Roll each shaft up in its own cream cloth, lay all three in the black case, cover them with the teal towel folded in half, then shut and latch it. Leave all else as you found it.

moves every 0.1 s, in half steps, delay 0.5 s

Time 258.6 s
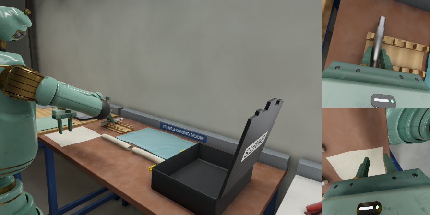C514 R376608528500600499435500424041e434563487 L419619616537582543576500435026e330553579

L477468470500516500500
L470476462500522500500e453482525
L468482457500528500500e450486523
L465490455500532500500e444490521
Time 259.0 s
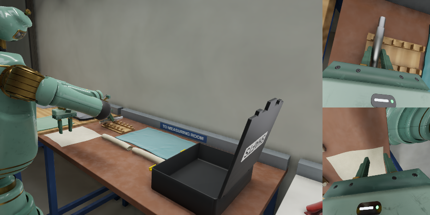C514 R376608528500600499435500424041e434563487 L418616616537582543576500435026e329551580

L464496457500534500500e449496516
L465500459500534500500e451498513
L466504457500534500500e450500510
L466502457501536498500e452498509
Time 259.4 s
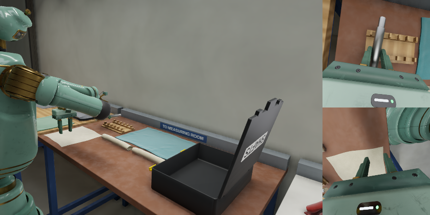C514 R376608528500600499435500424041e434563487 L414610610542582539568500427026e320548585

L465502459501536498500e453496507
L465500459500534500500
L464502457500534500500
L464502457500536500500
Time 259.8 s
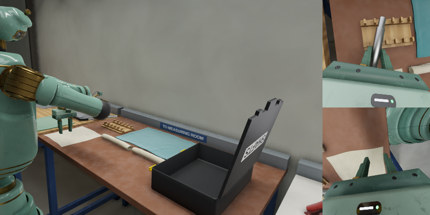C514 R376608528500600499435500424041e434563487 L407609601550582528548500413026e309546589

L463502458498536499500
L462502460498536499500
L463502458500534500500
L462502456500536500500
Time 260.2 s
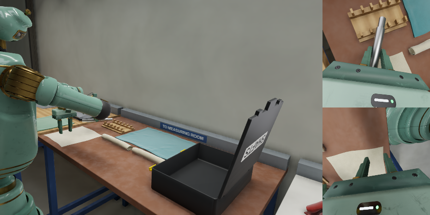C514 R376608528500600499435500424041e434563487 L399611593555582514525500403026e299546590

L463502458501536498500
L462502460499534497500
L461502457498534499500
L461502457500534500500
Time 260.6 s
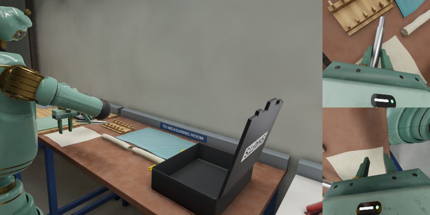C514 R376608528500600499435500424041e434563487 L392612585557582499499500400026e291545590

L463502458500534500500e483496498
L462502460500536500500e483496498
L461502462498534499500e481500497
L465506464498528499500e486504497
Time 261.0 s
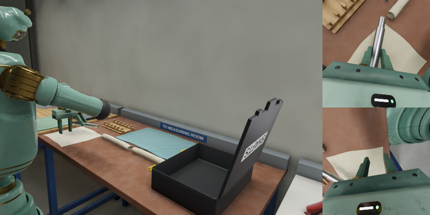C514 R376608528500600499435500424041e434563487 L384613576555582485473500404026e285545590

L471510469500522500500
L478512477500514500500
L482516482500508500500
L489516487
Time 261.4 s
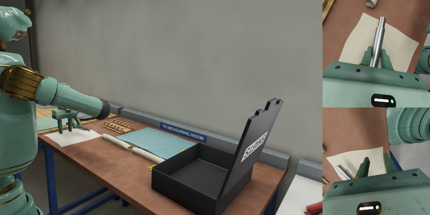C514 R376608528500600499435500424041e434563487 L376615568549582472450500413026e281545589

L492514489
L495510493498500499500
L496504495
L496498498
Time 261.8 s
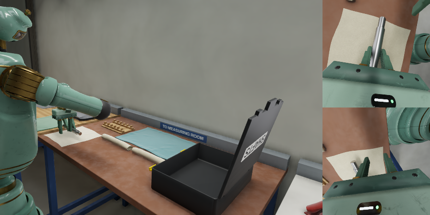C514 R376608528500600499435500424041e434563487 L370617561544582464436500423026e278546589

hold
L498496499
hold
hold
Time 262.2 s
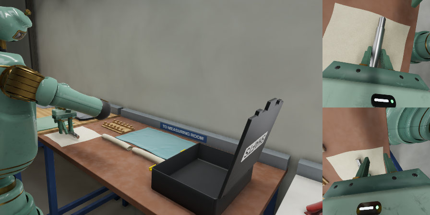C514 R376608528500600499435500424041e434563487 L368621559543582463435500424026e278548588

hold
L498498499
L498500499
L500502500
L501502498
L499502497
L498502499
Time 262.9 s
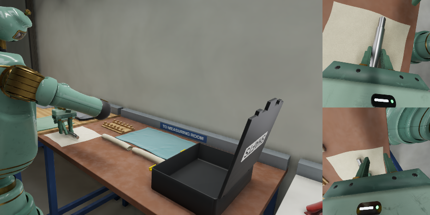C514 R376608528500600499435500424041e434563487 L368622559544582463435500424026e278548588

L498502499
L498502499
L498496499
hold
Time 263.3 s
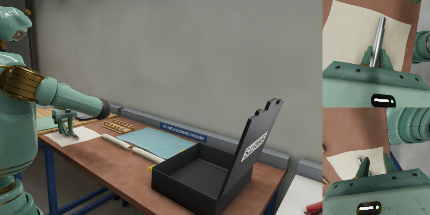C514 R376608528500600499435500424041e434563487 L368623559544582463435500424026e278549588

hold
hold
hold
hold
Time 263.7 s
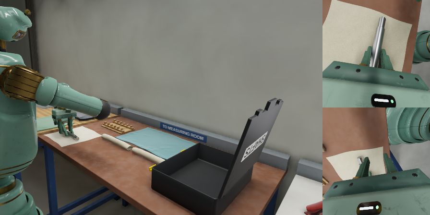C514 R376608528500600499435500424041e434563487 L368624559544582463435500424026e278550588

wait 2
L500498500
L500498500501500498509
hold
L501502498502500501510
L501502498502500501507
L498500499500500500504
L498496499
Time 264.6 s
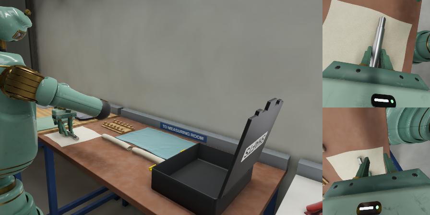C514 R376608528500600499435500424041e434563487 L368624559544582463435500424026e278550588

L497492501
L497482501
L497474501
L497474501
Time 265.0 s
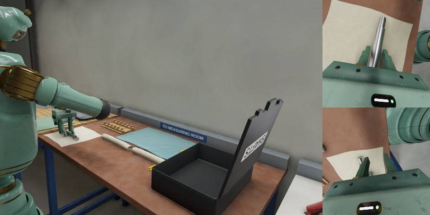C514 R376608528500600499435500424041e434563487 L368624559544582463435501424034e278550588

L497480501
hold
hold
hold
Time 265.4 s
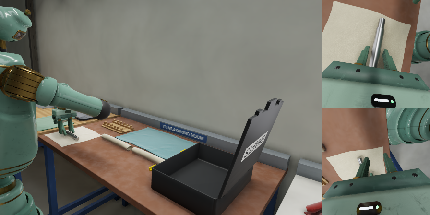C514 R376608528500600499435500424041e434563487 L368622559544582463435501424040e277549588

R497502501 L497494501
R496506503500500500497 L493490501501500503500
R494512503 L486488502504500505500
R492518507500500500495 L477488501507500508497
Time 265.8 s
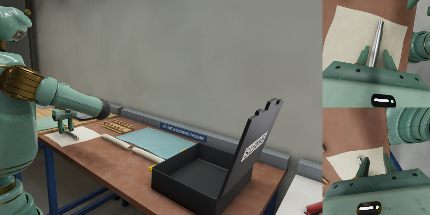C514 R376608528500600499435500424041e434563487 L367618560544582463435501424040e276547588

R488524510 L468490501511500514497
R486526509502500501500 L461496502515500519500
R488526510 L456500502519500524500
R488526510502500501496 L453502500522500527497
R491526509 L453504500524500528500
